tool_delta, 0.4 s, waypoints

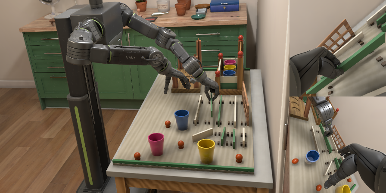R 69 648 1423, 0 100 1, 91 0 42, 81, tips 13 -10 103, 18 89 104, 3 90 105, -11 90 102, -24 88 86. L 258 814 1631, 0 100 1, -99 0 14, 3, tips 12 -28 104, 17 -44 104, 2 -45 105, -8 -33 56, -18 -33 50. Base. Camera 910, -4 43 90, 99 10 0

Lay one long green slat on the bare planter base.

R500500500 L410465367499501502497t502485495i500510495m501503498r499500500l500500501 B500500500
